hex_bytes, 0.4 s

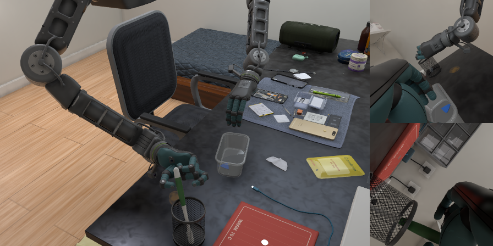R -16 582 618, -2 -10 -99, 100 -9 -1, 25, tips 16 19 107, 16 75 108, 6 44 73, -10 40 64. L 145 614 957, -15 92 -36, 40 39 83, 38, tips 15 -20 124, 21 -73 125, 3 -73 126, -12 -74 122. Base. Camera 1467, -1 54 84, 100 2 0

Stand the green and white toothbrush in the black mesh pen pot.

7388135DF800800800BE280080080080080080080080080080080080090D87E6558008008009A8800800800800800800800800800800800800800800800
